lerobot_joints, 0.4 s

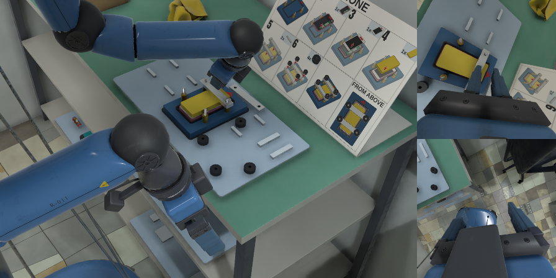R joints -13 -21 132 0 -88 -3, 369 -149 1025, 36 9 -93, 28 -96 2, 94. L joints 1 9 79 -30 -95 -43, 458 334 915, -14 50 -85, 68 67 29, 25. Torso joints 845. Base. Camera 324 -647 1723, 8 69 -72, 100 -10 1
{"right_j1.pos": -12.8, "right_j2.pos": -21.4, "right_j3.pos": 131.5, "right_j4.pos": 0.3, "right_j5.pos": -88.2, "right_j6.pos": -3.4, "right_grip.pos": 100, "left_j1.pos": 0.9, "left_j2.pos": 8.7, "left_j3.pos": 78.8, "left_j4.pos": -30.5, "left_j5.pos": -95.2, "left_j6.pos": -43.0, "left_grip.pos": 26, "t1.pos": 845.0, "forward.pos": 0.0, "left.pos": 0.0, "turn_left.pos": 0.0}

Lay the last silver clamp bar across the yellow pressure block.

{"right_j1.pos": -12.8, "right_j2.pos": -21.4, "right_j3.pos": 131.5, "right_j4.pos": 0.2, "right_j5.pos": -88.2, "right_j6.pos": -3.4, "right_grip.pos": 100, "left_j1.pos": 5.8, "left_j2.pos": -0.8, "left_j3.pos": 91.7, "left_j4.pos": -21.5, "left_j5.pos": -75.5, "left_j6.pos": -8.6, "left_grip.pos": 26, "t1.pos": 845.0, "forward.pos": 0.0, "left.pos": 0.2, "turn_left.pos": 0.0}
